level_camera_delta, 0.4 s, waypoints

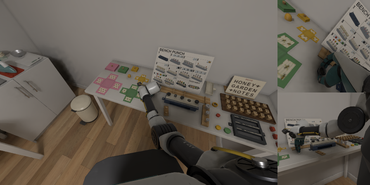R 116 699 569, 1 100 3, 35 -3 94, 31, tips 15 23 124, 24 69 126, 6 69 125, -10 40 66, -21 39 60. Base. Camera 1517, 0 77 64, 100 0 0

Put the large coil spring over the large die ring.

R500500500500500500481t500504500i500495500m500495500r500500499l500500500 B500500500
